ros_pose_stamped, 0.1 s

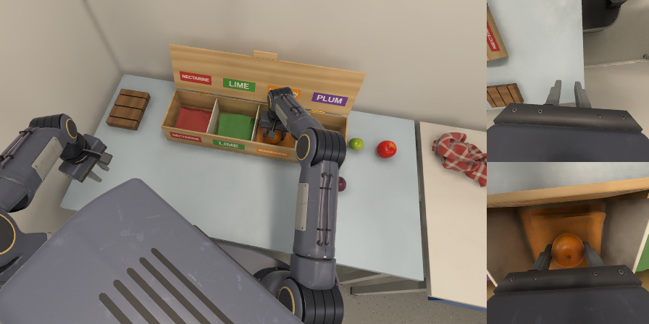R 628 -60 30, 0 0 -100, 0 100 0, 59. L 281 402 242, 0 -1 -100, -98 20 0, 26. Base. Camera 37 -58 1003, 42 8 -90, 19 -98 0
right_pose: {position: {x: 0.6280, y: -0.0602, z: 0.0296}, orientation: {x: 0.002, y: 1.000, z: 0.001, w: 0.001}}
right_gripper: {position: 0.0591}
left_pose: {position: {x: 0.2815, y: 0.4018, z: 0.2420}, orientation: {x: 0.631, y: -0.776, z: 0.003, w: 0.002}}
left_gripper: {position: 0.0259}
base: {forward: 0.0000, left: 0.0000, turn_left: 0.000}

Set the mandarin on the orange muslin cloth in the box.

right_pose: {position: {x: 0.6282, y: -0.0602, z: 0.0297}, orientation: {x: 0.002, y: 1.000, z: 0.002, w: 0.002}}
right_gripper: {position: 0.0761}
base: {forward: 0.0000, left: 0.0001, turn_left: 0.000}
